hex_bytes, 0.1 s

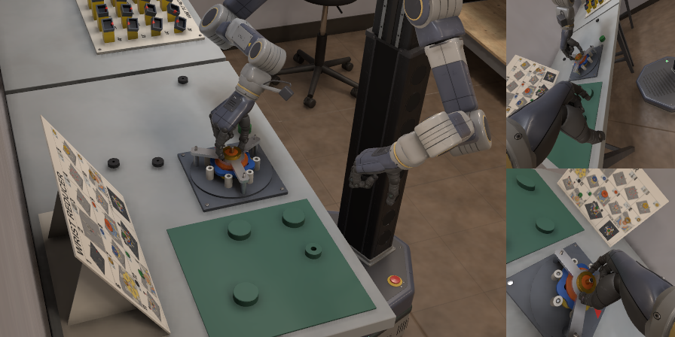R -12 1052 1377, 0 100 -2, -76 -1 -65, 29, tips 16 17 124, 15 76 126, 6 45 63, -10 43 56, -22 42 51. L 288 993 1172, 0 100 0, 82 0 -57, 50, tips 15 -2 125, 15 -90 125, 6 -44 74, -10 -41 66, -21 -39 60. Base. Camera 1125, 2 63 78, 100 -4 0

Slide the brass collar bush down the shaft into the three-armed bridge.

7FF807800800800800A608017EE7FF7FF8168008008008008008008008008008008008008008008008007A8800800800800800800800800800800800800800800800800800800
